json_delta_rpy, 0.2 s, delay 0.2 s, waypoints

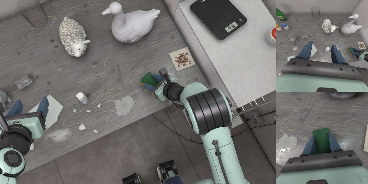R 462 -134 28, 63 33 -71, 46 -89 0, 45. L 429 256 348, 72 -16 -68, -21 -98 0, 63. Camera 199 24 1018, 23 -9 -97, -34 -94 0

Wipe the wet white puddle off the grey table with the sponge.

{"right": {"position": {"x": -14.3, "y": 55.6, "z": 28.3}, "rotation": {"roll": -0.1, "pitch": 0.0, "yaw": 0.5}, "grip": 0.46}, "left": {"position": {"x": 0.9, "y": -1.0, "z": -0.1}}}
